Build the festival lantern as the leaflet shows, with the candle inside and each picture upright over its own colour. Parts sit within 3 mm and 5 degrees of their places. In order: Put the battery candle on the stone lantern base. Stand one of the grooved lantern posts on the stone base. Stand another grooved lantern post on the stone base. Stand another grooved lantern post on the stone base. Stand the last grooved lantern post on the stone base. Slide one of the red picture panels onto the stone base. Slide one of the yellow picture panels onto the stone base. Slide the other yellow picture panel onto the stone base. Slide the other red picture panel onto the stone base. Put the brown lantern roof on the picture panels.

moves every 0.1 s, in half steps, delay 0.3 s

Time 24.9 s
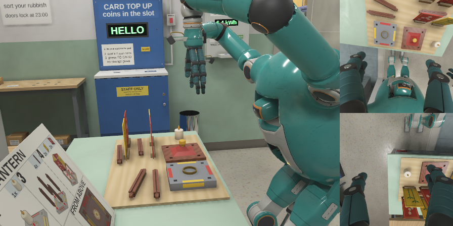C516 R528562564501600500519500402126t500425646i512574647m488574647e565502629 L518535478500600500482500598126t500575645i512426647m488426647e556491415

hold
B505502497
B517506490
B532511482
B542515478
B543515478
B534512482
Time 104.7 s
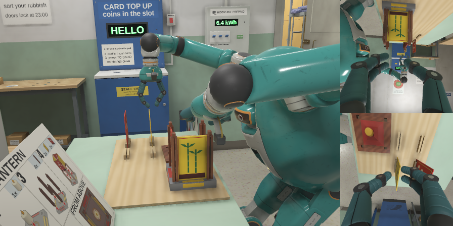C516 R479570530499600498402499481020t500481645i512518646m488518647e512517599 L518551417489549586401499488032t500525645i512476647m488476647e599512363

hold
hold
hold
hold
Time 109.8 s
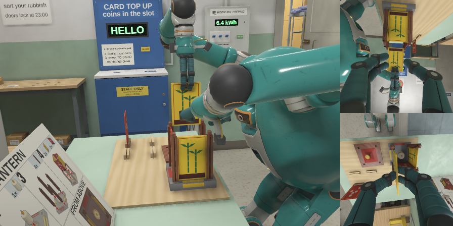C516 R512542470502599490510489401000t500494644i512507646m488507646e502506547 L518551417489549586401500488032t500525645i512476647m488476647e599512363

hold
R500520500
R498544499e493516510
R498564499
R500572500
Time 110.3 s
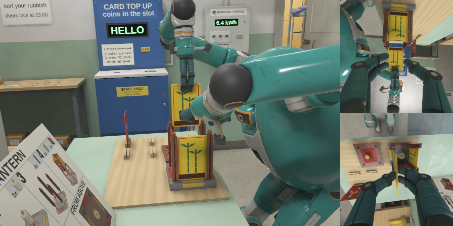C516 R512544470502599489510489401000t500494644i512507646m488507646e501507547 L518551417489549586401499488032t500525645i512476647m488476647e599512363

R500578500
R497578501
R497572501
R500562500
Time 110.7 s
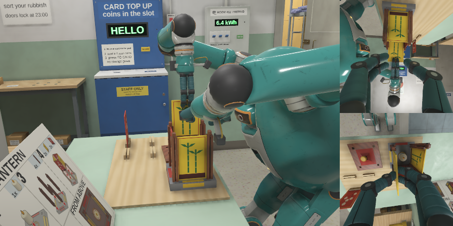C516 R512560470502599490510489401000t500494644i512507646m488507646e499515548 L518551417489549586401500488032t500525645i512476647m488476647e599512363

R500546500
R500532500
R500522500
R500518500e499504502
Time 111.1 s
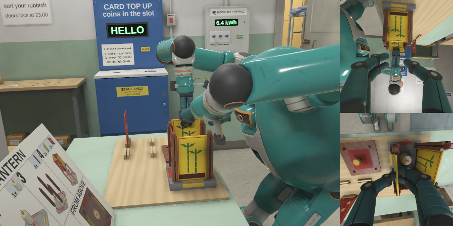C516 R512573470502599489510489401000t500494644i512507646m488507646e497523549 L518551417489549586401500488032t500525645i512476647m488476647e599512363

R500510500e500500500
Re500500500
hold
hold
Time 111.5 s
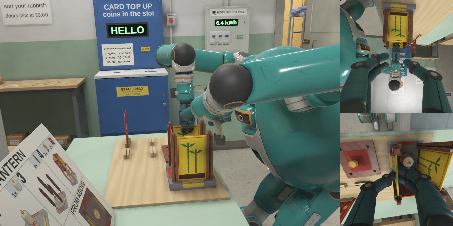C516 R512576470502599489510489401000t500494644i512507646m488507646e496524549 L519551417489549586401499488032t500525645i512476647m488476647e599512363

hold
Rt500515492i500486493m500486493
Rt500501500i500499500m500499500
Rt500499500i500501500m500501500
Rt500498500i500503500m500503500
Rt500497500i500503500m500503500
Rt500492500i500508500m500508500
Rt500491500i500508500m500508500
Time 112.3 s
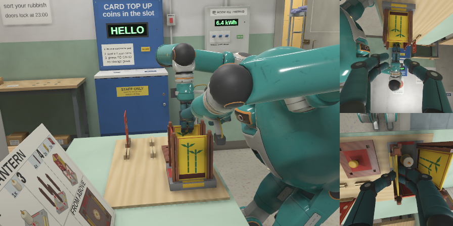C516 R512577470502599489510489401001t500491645i512509647m488509647e496524549 L518551417489549586401500488032t500525645i512476647m488476647e599512363

hold
hold
hold
hold
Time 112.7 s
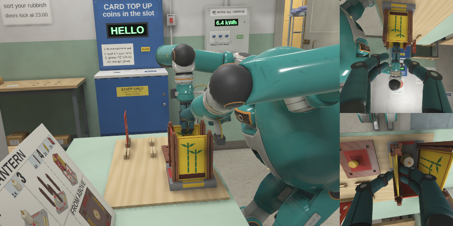C516 R512577470502599489510489401017t500482645i512517647m488517646e496524549 L518551417489549586401500488032t500525645i512476647m488476647e599512363

hold
R500474500
R496446503500502500500
R480434521501516498500
R459438544504532497500
R432454571504550497500e508472567
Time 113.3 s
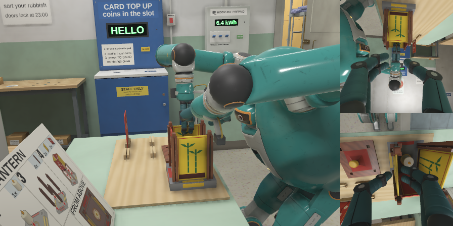C516 R512573470502599489510489401019t500481645i512518647m488518646e497521549 L518551417489549586401500488032t500525645i512476647m488476647e599512363

R413474590505564496500e509482583
R405490602505572496500e511494584
R404502599505574496500e513500579
R404510599506574496500
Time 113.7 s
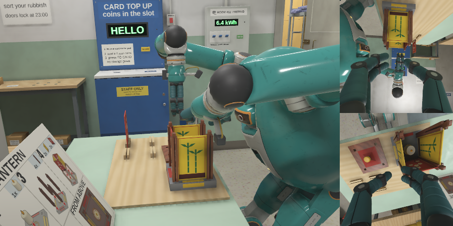C516 R501562482501600491480491402019t500481645i512518647m488518646e499516563 L518551417489549586401500488032t500525645i512476647m488476647e599512363

R404512599505572498500
R406520600504572500500
R407524598504570500500
R413530590504566500500e510510532
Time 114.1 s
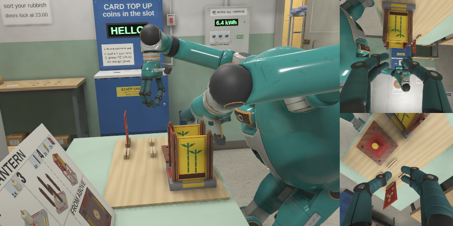C516 R480562504501600495431496427019t500481645i512518647m488518646e502517579 L518551417489549586401499488032t500525645i512476647m488476647e599512363

R423534580504558502500e506510523
R441530562504544502500e503510515
R461522541502530501500
R480510521
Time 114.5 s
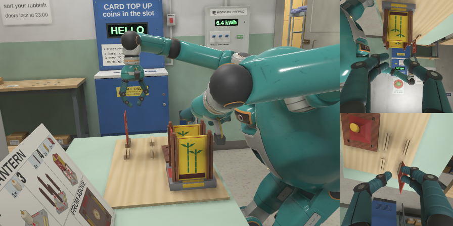C516 R460568525499600498404499471019t500481645i512518647m488518646e504519586 L518551417489549586401499488032t500525645i512476647m488476647e599512363

R495502506501504503500
R501500498
R501500498500500500500
hold
